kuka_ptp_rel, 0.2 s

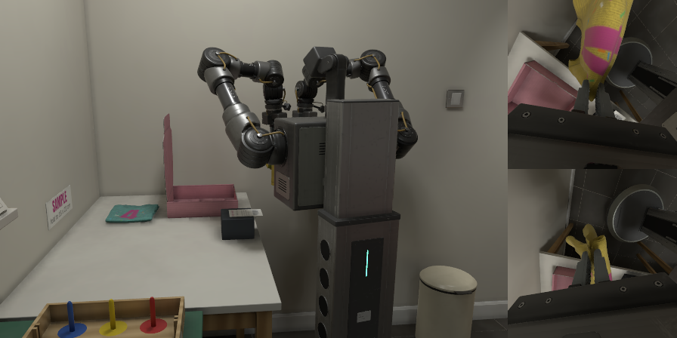R joints 135 12 -107 105 -67 42 79, 454 -69 279, -2 6 -100, -96 -29 0, 8. L joints 134 15 -99 114 -69 38 121, 416 65 282, 2 -7 -100, -96 -28 0, 12. Torso joints 596. Base. Camera -1177 655 534, 93 -29 -21, -30 -95 0

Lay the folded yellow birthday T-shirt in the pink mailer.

R: PTP_REL {A1 0.01, A2 0.18, A3 0.03, A4 0.18, A5 0.03, A6 -0.05, A7 0.03}
R: GRIP(5.3)
L: PTP_REL {A1 -0.04, A2 -0.08, A3 0.09, A4 0.18, A5 0.04, A6 -0.09, A7 0.28}
L: GRIP(7.4)
SET_base({forward 31.8, left 0.0, turn_left -0.08})
